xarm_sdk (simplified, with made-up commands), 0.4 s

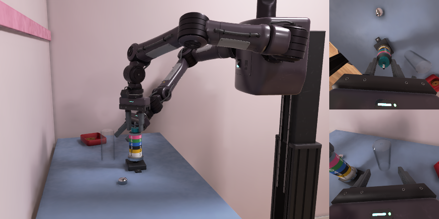R 601 -155 89, 68 44 -58, 54 -84 0, 80. L 551 -20 159, 0 0 -100, 87 -50 0, 41. Base. Camera 577 1167 452, -12 -98 -18, -99 12 1
right.set_servo_cartesian([601.1, -154.8, 88.9, -179.9, -54.6, 32.8])
right.set_gripper_position(619)
left.set_servo_cartesian([551.0, -19.7, 159.0, -179.9, 0.0, 59.9])
left.set_gripper_position(315)
base.move(0.0, 0.0, 0.0)

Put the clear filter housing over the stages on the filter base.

right.set_servo_cartesian([600.8, -154.8, 88.6, -179.9, -54.6, 32.8])
left.set_servo_cartesian([550.9, -19.8, 159.4, -180.1, -0.2, 109.4])
